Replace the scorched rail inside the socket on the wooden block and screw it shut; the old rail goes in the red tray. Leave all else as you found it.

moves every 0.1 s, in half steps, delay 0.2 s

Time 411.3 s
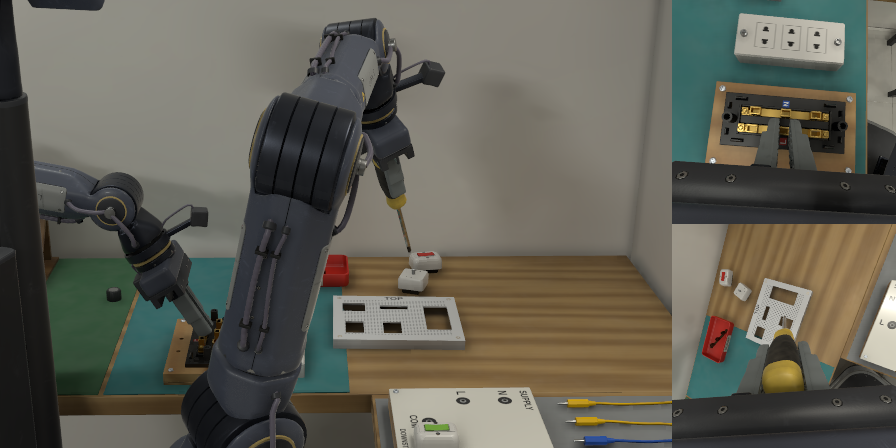C520 R517609584522587544541533415029e491567481 L451670595550586502503501400010e345604593

hold
L498500499500500500514
hold
hold
hold
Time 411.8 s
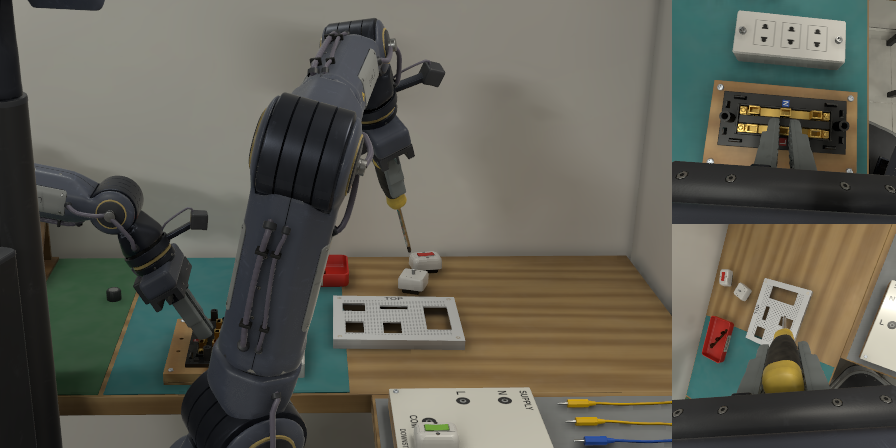C520 R517609584522587544541533415029e491567481 L451671595551586502503500400010e345604593

L500500498
hold
L500492498
L500480498
L502468500500494502500
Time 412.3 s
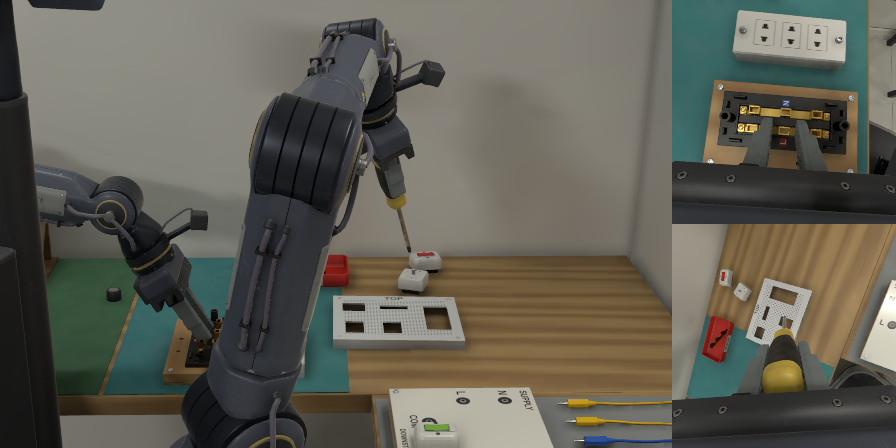C520 R517609584522587544541533415029e491567481 L451671595550586502503501400024e345604593

L510462498499486504500
L519466495496474507540
L530478495492456510540
L538490495493442512540e579450486
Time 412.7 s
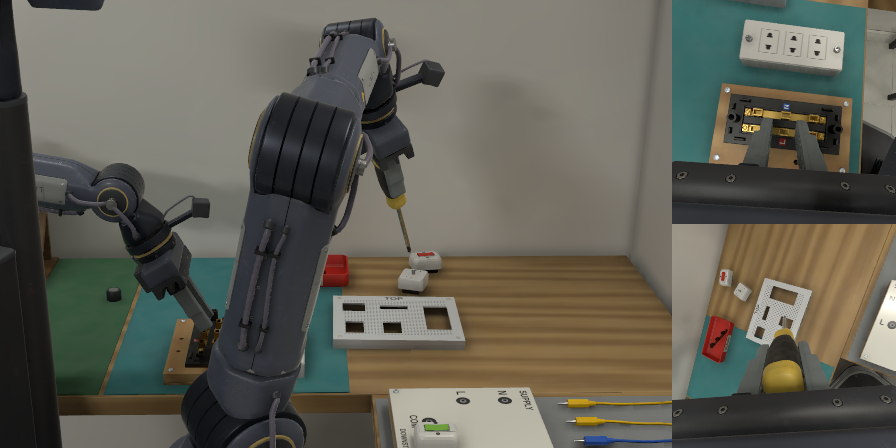C520 R517609584522587544541533415029e491567481 L452665595549587504508500400024e347600591

L544498493495432512540e596456488
L547502490497424511540e607462490
L547502490498422509533
L548502492501424504500
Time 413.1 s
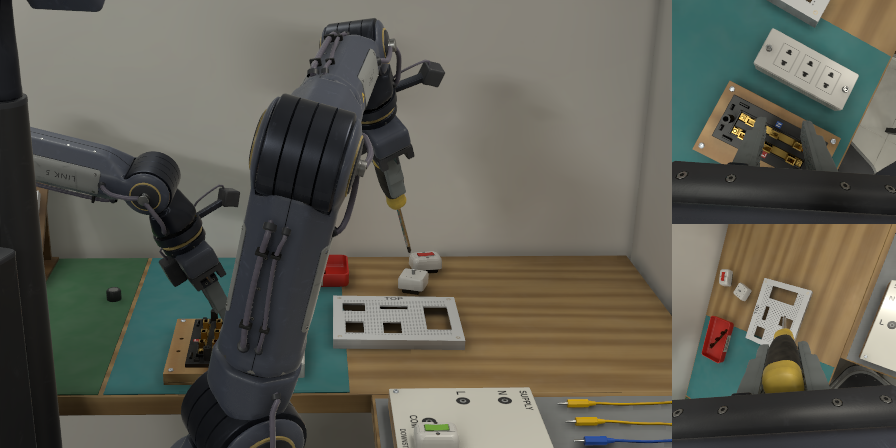C520 R517609584523587544541533415029e491567481 L460663594536592517547498412043e363590588

L548504492506422500500
L545502491510426500500
L545500489512428497500
L537500491511438495500
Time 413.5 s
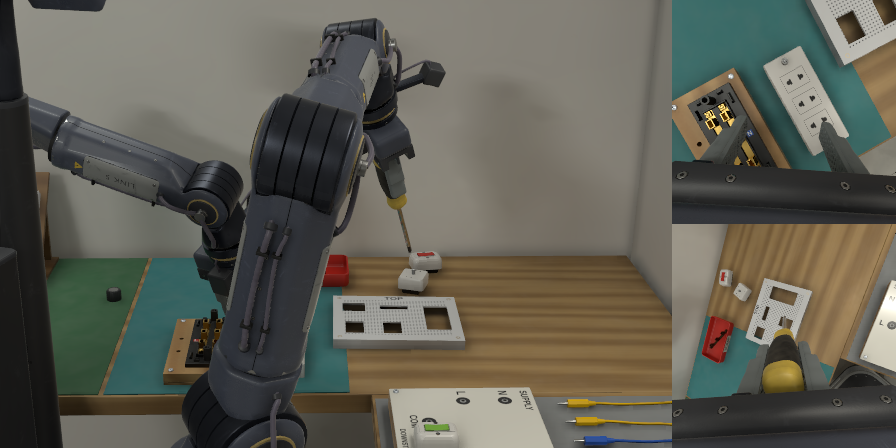C520 R517609584522587544541533415029e491567481 L471664593517592534588501453076e387585584

L527500493511454495500
L515500494508472498500
L505500497504488499500
hold
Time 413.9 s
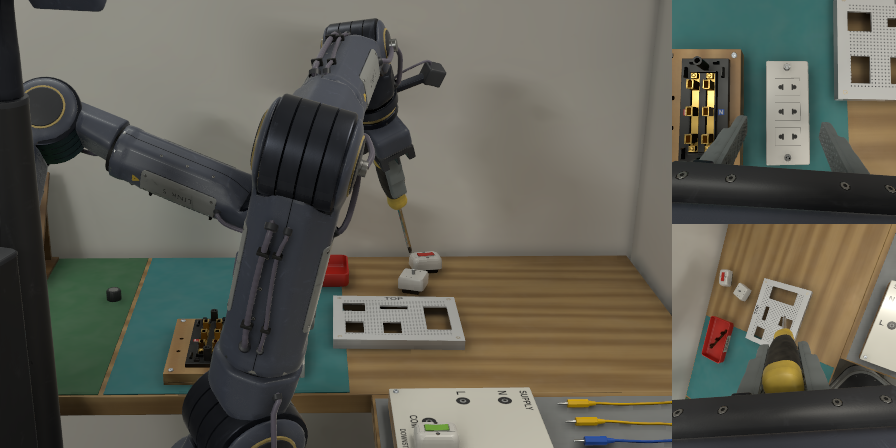C520 R517609584522587544541533415029e491567481 L479664591501589546600501497076e406586579

L498498499
hold
hold
hold
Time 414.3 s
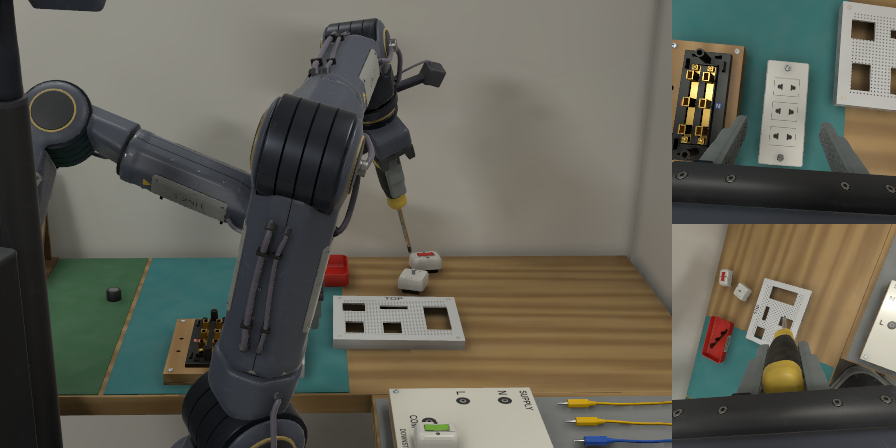C520 R517609584522587544541533415029e491567481 L480664591498588547600501503076e408587578

hold
L496498499
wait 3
L500508506
L499518513
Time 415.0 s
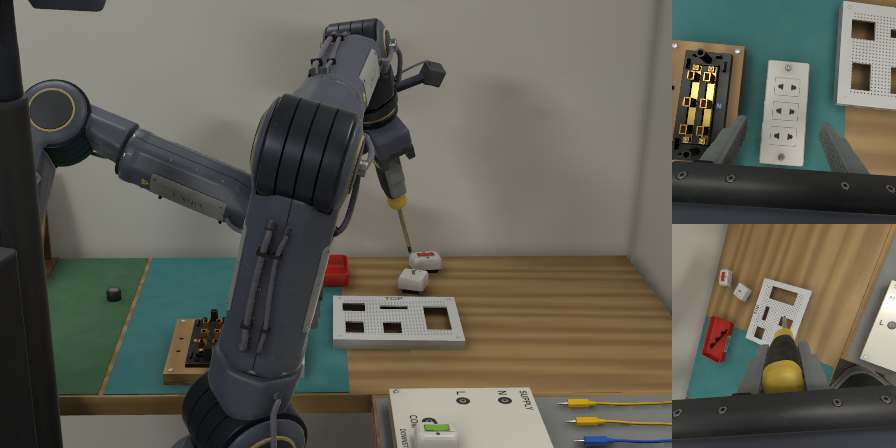C520 R517609584522587544541533415029e491567481 L480664591498588547600501502076e408587578

L499530521e503518520
L498540523500500498500
L497544519
L497540513
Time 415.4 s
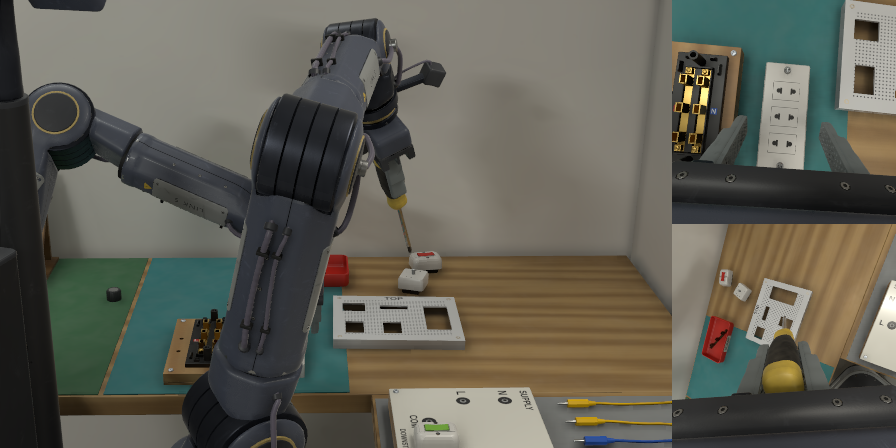C520 R517609584522587545541533415029e491567481 L480668594498588547600501502076e409589580

L500528506
L499516502
L498506499
hold
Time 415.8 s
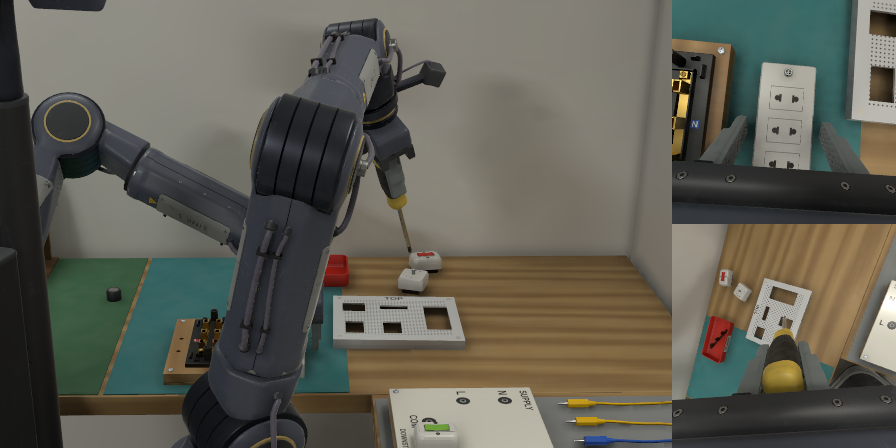C520 R517609584522587544541533415029e491567481 L480677597499588547600500502076e411592583

hold
L498498499500500500460
L498498499500500500460
L500498498500500500460
hold
L498500499500500500460
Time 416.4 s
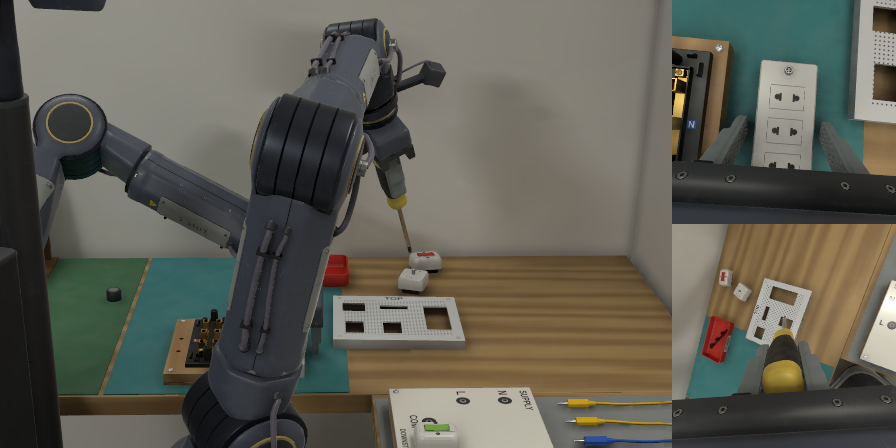C520 R517609584522587544541533415029e491567481 L480678597499588547600500502076e411593583

L498498499500500500460
L498498499500500500490
L498492500500500500490
L498482500500500500490
L498466499
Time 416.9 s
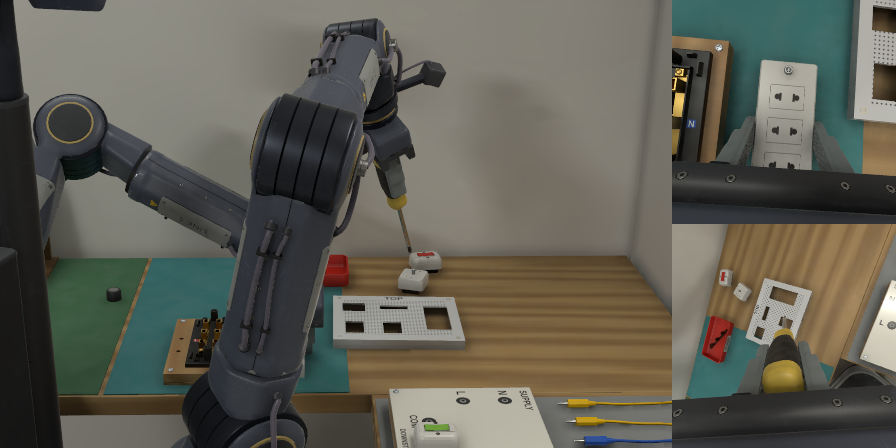C520 R517609584522587544541533415029e491567481 L480678597499588547600500502057e411593583

L498452499
L498446499
L500450498
L498464499
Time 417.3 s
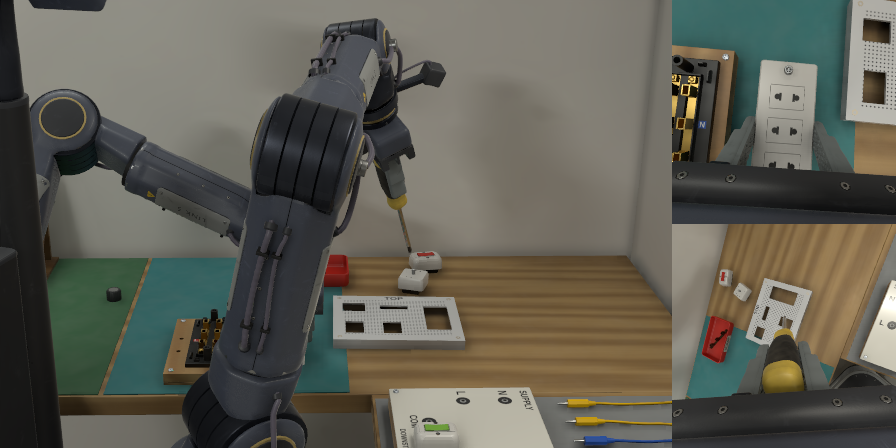C520 R517609584522587544541533415029e491567481 L480671597499588547600500502057e409590582

L498476500
L498488499
L500494498
hold
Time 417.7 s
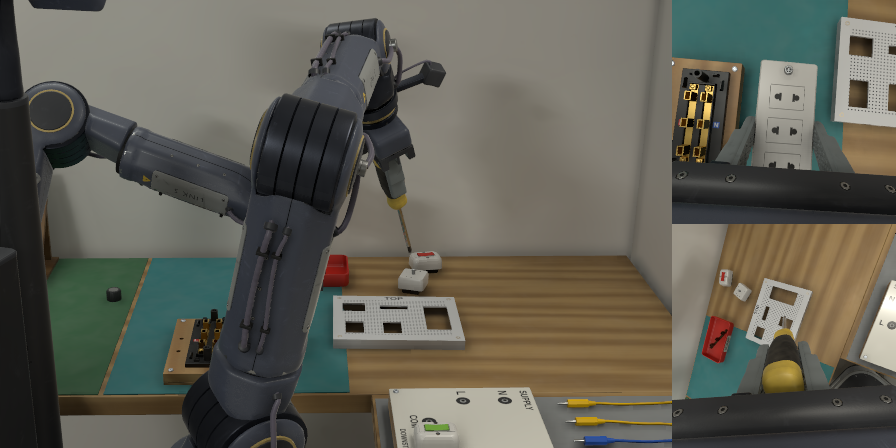C520 R517609584522587544541533415029e491567481 L480663597499588547600500502057e407588580

hold
L487500499
L475500498
L458498496
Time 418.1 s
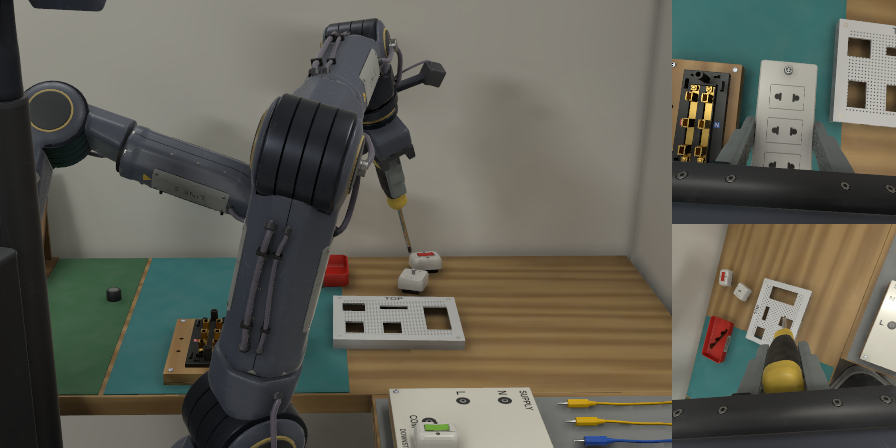C520 R517609584522587544541533415029e491567481 L480663597499588547600500502057e407587580

L443498496
L433498494
L427498496
L431502495e441484494
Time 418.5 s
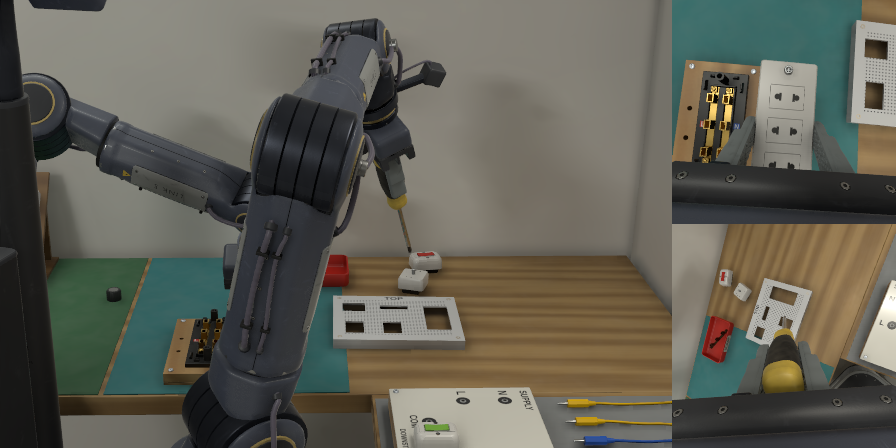C520 R517609584522587544541533415029e491567481 L472663597499588547600500502057e399584580

L439510495
L454516497
L470520497
L483518498
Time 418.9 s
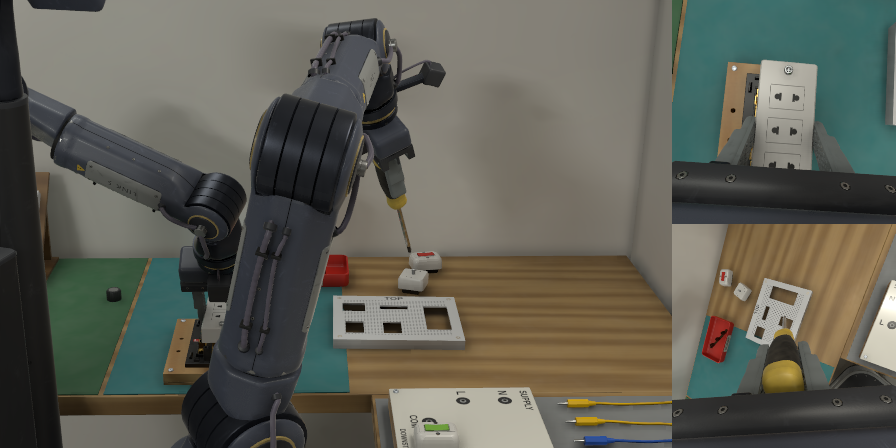C520 R517609584522587544541533415029e491567481 L457664596499588547600500502057e387580578

L489514499
hold
hold
hold
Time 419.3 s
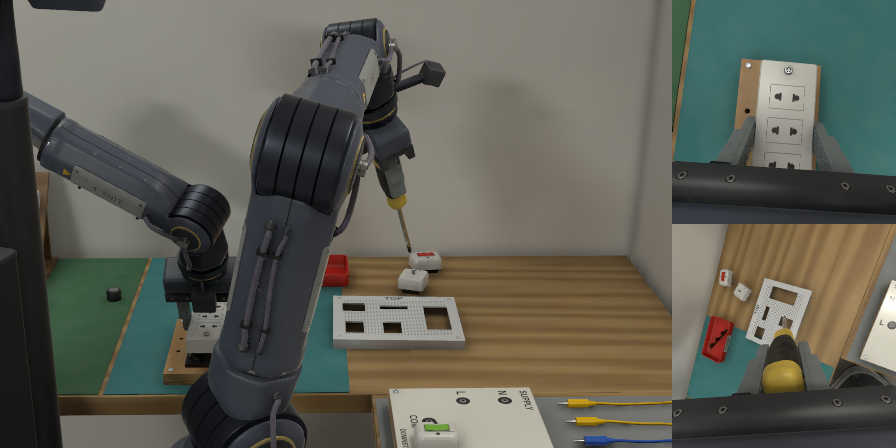C520 R517609584522587544541533415029e491567481 L453668596499588547600500502057e385580578

L500500498
hold
L500504500
L500506500
L500508498
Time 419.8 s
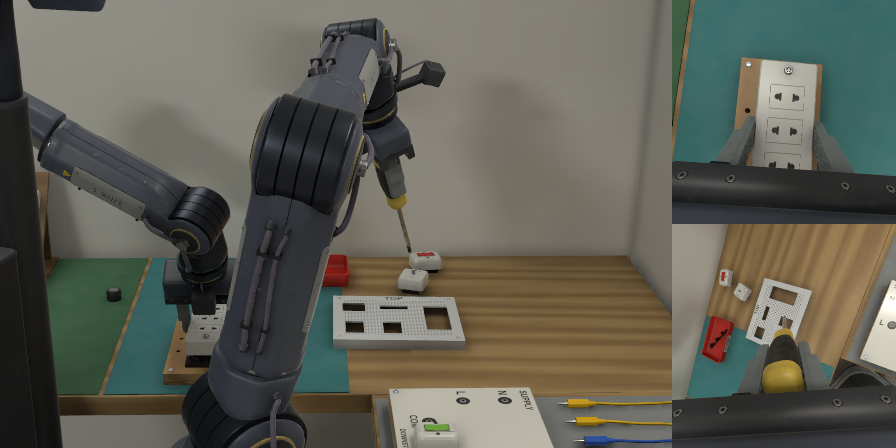C520 R517609584522587544541533415029e491567481 L453668596499588547600500502057e385580578

L500510498
L498510499
L498506499
hold
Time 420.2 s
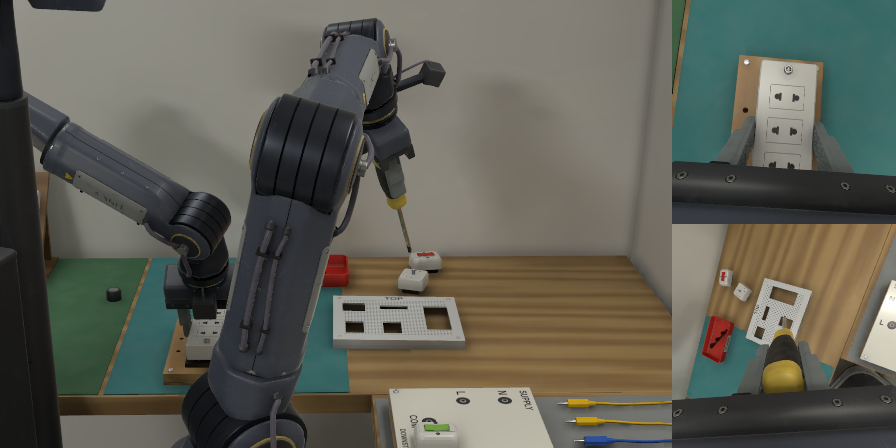C520 R517609584522587544541533415029e491567481 L453671596499588547600500502057e386581579

hold
L498500499500498500519
hold
L500500498500500500500
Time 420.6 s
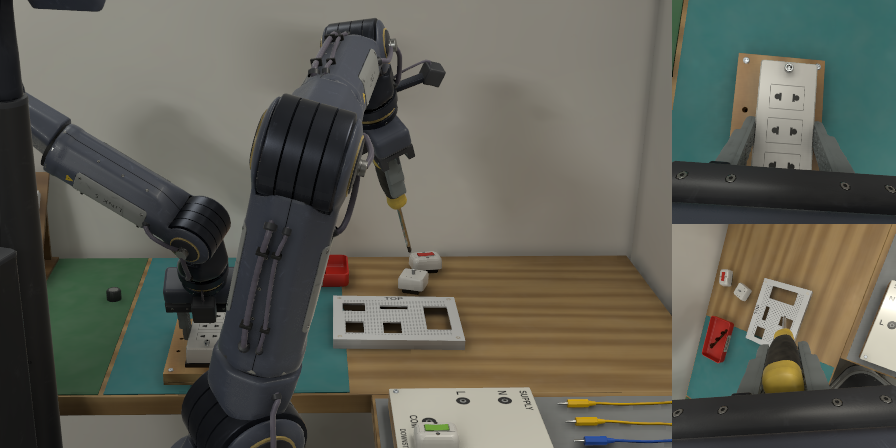C520 R517609584522587544541533415029e491567481 L453672596499588547600500502057e386581579

hold
hold
hold
hold
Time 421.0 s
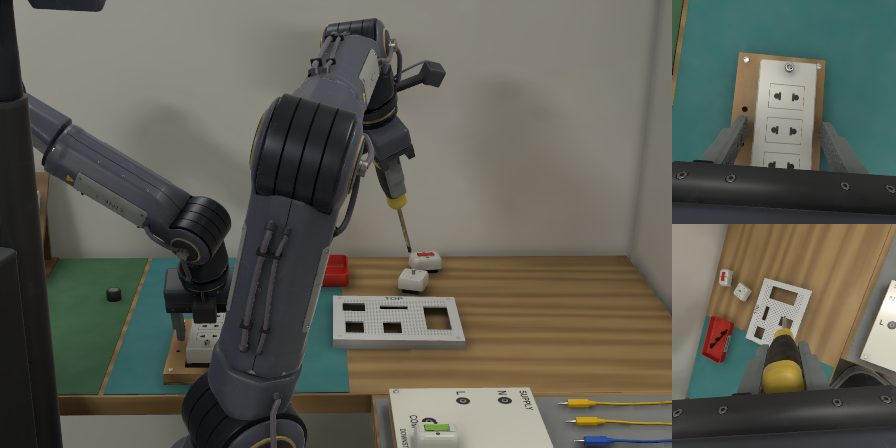C520 R517609584522587544541533415029e491567481 L453672596499588547600500503076e386581579

L499490496
L497478495
L493462496500502500500
L486450501500506500474
L471450517500514498500
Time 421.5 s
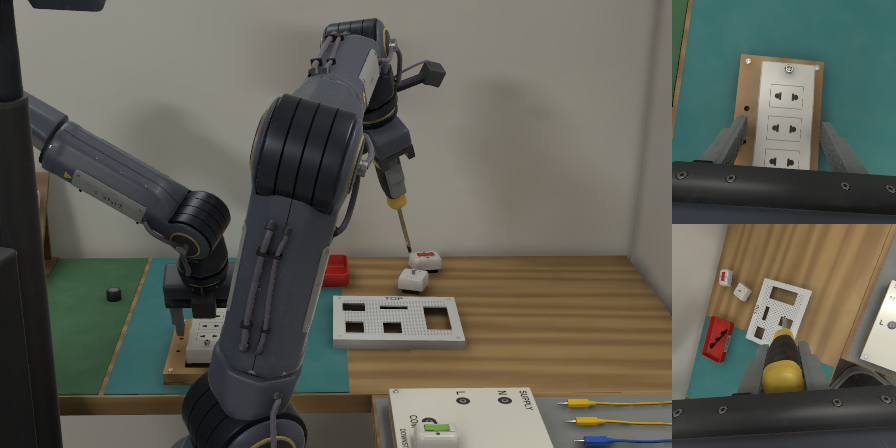C520 R517609584522587544541533415029e491567481 L452669596499588547600500503076e385580578

L455456534500522498500
L438466550500530500500
R496498499 L429472561500534498500
R486500503498498499500 L424476568501536498500
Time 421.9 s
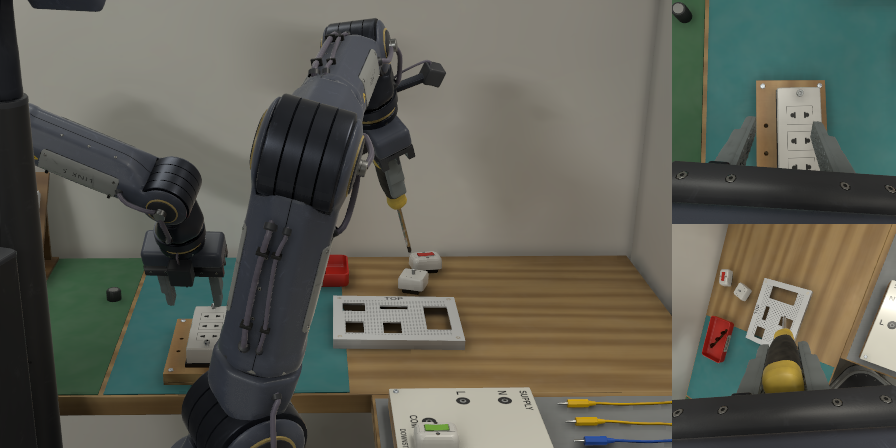C520 R517609584522587545541533415029e491567481 L445659601505589546599499490051e373576573

R471502507494494500500 L424476568504538499500
R449506517487488499500 L426478568504538499500
R426510525481482499500 L424476568506538499500
R411514533479476499500 L425476570506538499500
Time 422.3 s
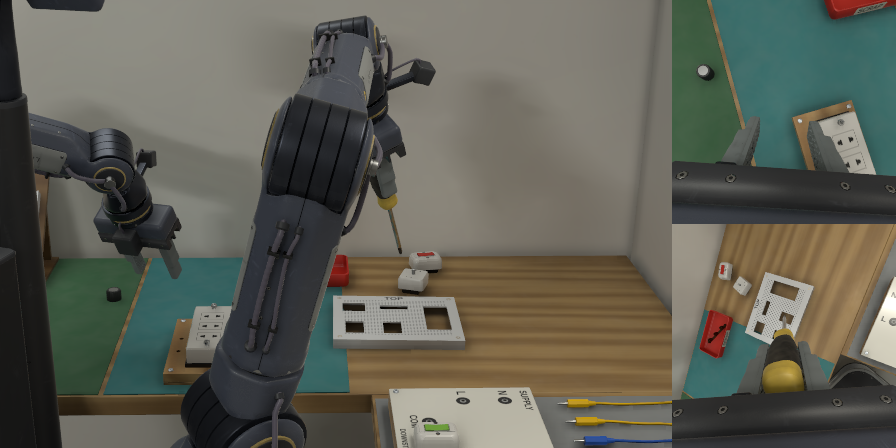C520 R513610586521588542543530415029e494568483 L430654616519588544593498463050e354574561

R403514534478474501500 L428478566508536498500e469508483
R398514536476474502500 L431480561508534498500
R396514536478474501500 L437482553508530498500
R398514536478474503500 L455486536506522499500e466520513
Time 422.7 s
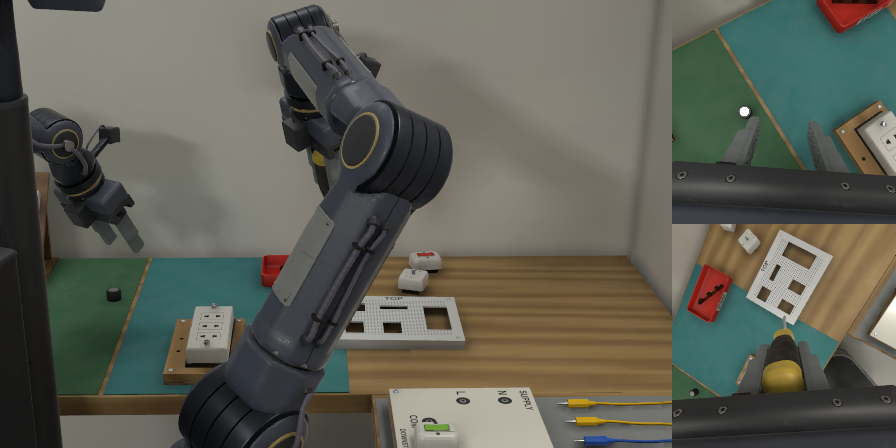C520 R494613594514594530558516420029e513574502 L414649632532585541580499440050e346574553

R401512533479474505500 L474492521504512499500e467522517
R397514534479472505500 L486496510502506500500
R399514534481472507500 L496498501
R411516531483476506500e435524578
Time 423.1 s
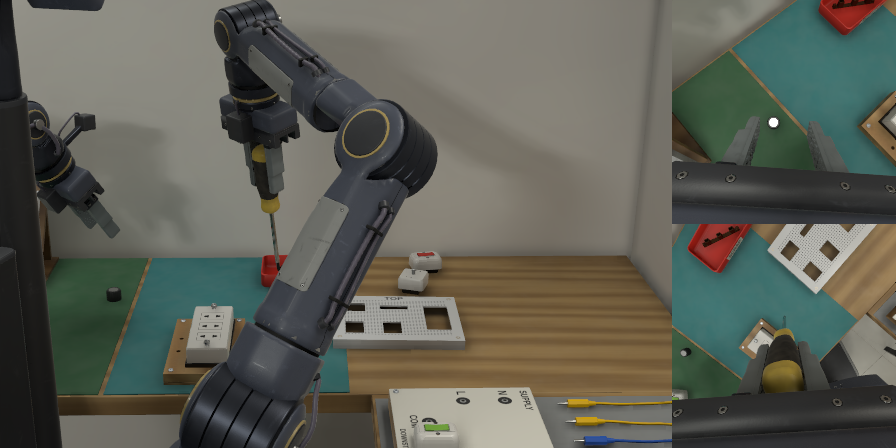C520 R471616602507599515573505432029e512581530 L406646639539584538570500429050e339578555

R422522526485478506500e439522563
R441528519489482507500e458522546
R464532511493490504500e481520530
R486528503497496503500
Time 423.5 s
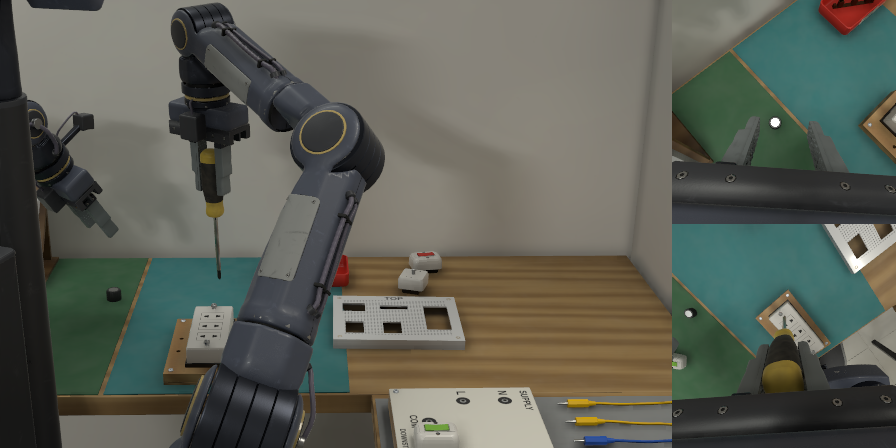C520 R452621610501600502584500446029e499587548 L406646639539584538570500429050e339578555

R498520499
R501512498
hold
hold
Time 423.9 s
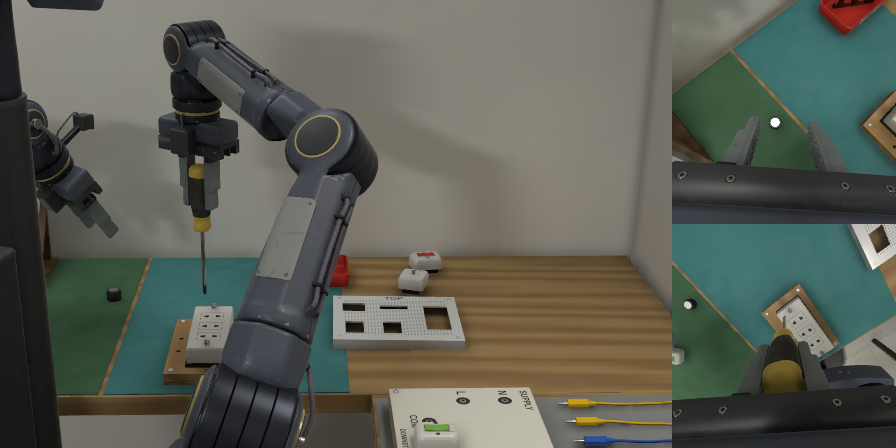C520 R449627611499600500586501448029e497590552 L406646639539584538570500429050e339578555

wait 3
R503496495 L503498497
hold
R503498497
L501498496
hold
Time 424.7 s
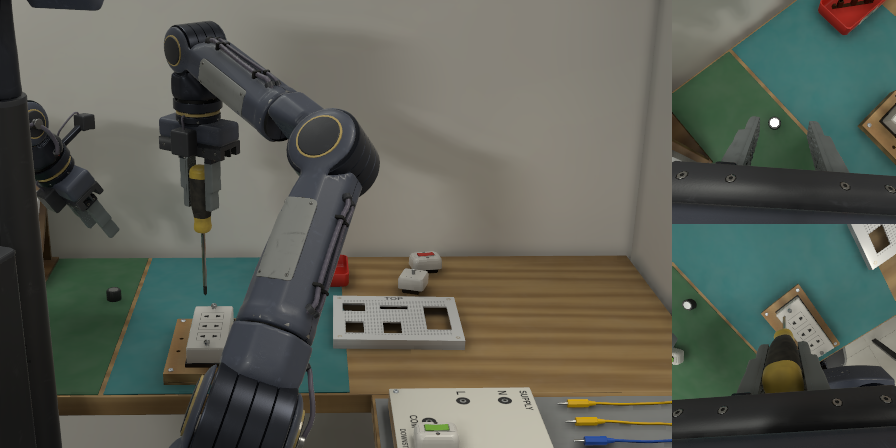C520 R449627611499600500586501448029e498590552 L406646639539584538570500429050e339578555

R501498498500502500500
R503500497500514500500
R503502497500532500500
R507502496502550500500
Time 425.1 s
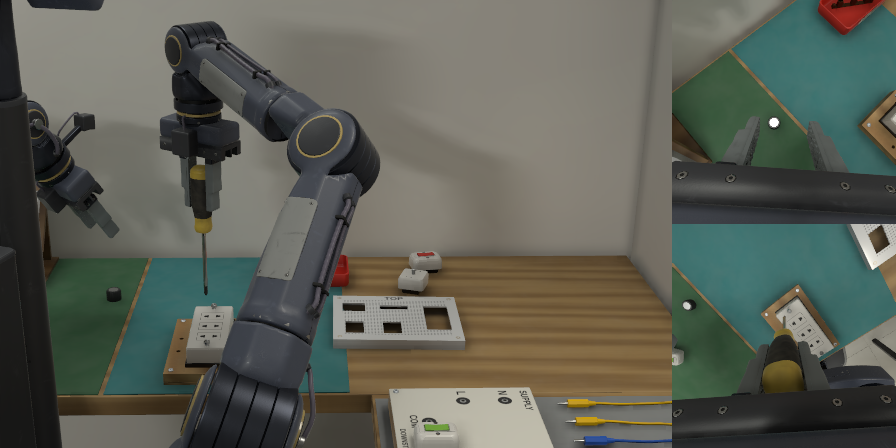C520 R450627611499600500585501448029e498590552 L406646639539584538570500429050e339578555

R508502498502562500500
R510504498500570500500
R510506498500568500500
R507504496500554500500
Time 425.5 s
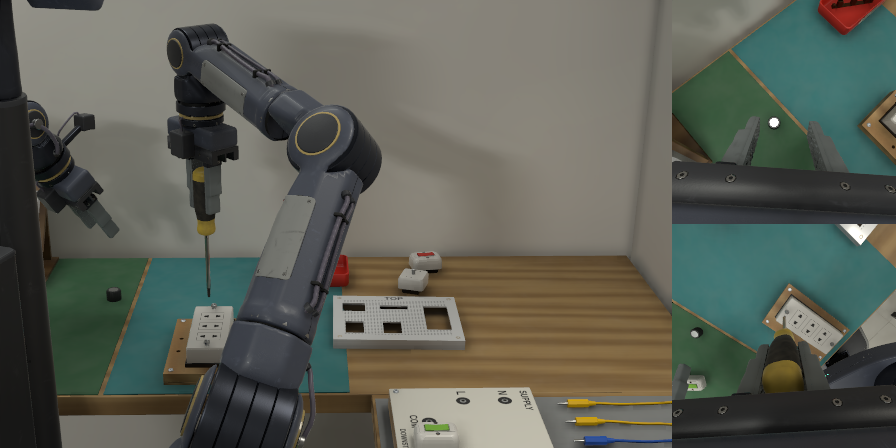C520 R451628611500600501562501422029e498588550 L406646639539584538570500429050e339578555

R505502497500540500500
R504504499500522500500
R503508497500514500500
R501510498500540500500
